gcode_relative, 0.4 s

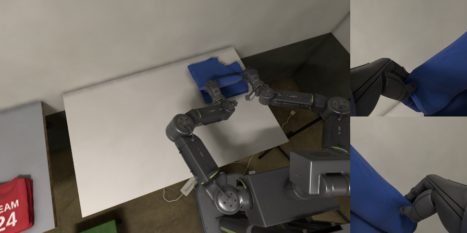R 669 -118 114, 67 9 -74, 73 11 67, 2, tips 12 25 104, 18 40 105, 3 41 107, -11 39 103, -24 72 93. L 638 79 110, 66 9 -74, -74 -10 -67, 0, tips 20 -39 100, 18 -53 106, 8 -50 106, -11 -43 103, -23 -44 92. Base. Camera 87 400 1080, 39 -9 -92, -21 -98 1

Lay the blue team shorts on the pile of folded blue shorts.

T1 G91 G1 X-5.3 Y-0.5 Z-8.3 A0.0 B0.0 C0.0 S0.2
T2 G91 G1 X-5.9 Y-0.8 Z-8.4 A0.1 B0.1 C0.0 S0.0
